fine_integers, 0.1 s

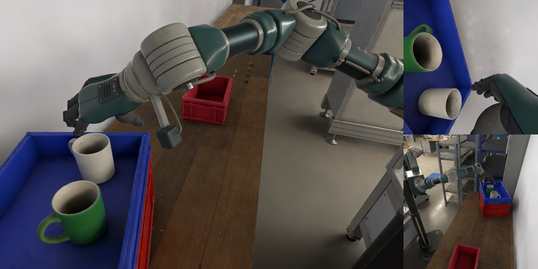R 710 -415 1269, -13 -58 -81, 97 -24 2, 96, tips 15 -12 123, 21 105 124, 4 106 125, -13 107 121, -27 101 104. Camera 773 11 1558, -44 -67 -60, -86 51 6
70967,-41505,126949,20997,16355,-6700,9600,1462,-1174,12314,2085,10544,12430,401,10628,12549,-1275,10683,12128,-2744,10150,10375

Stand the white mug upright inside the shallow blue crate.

done
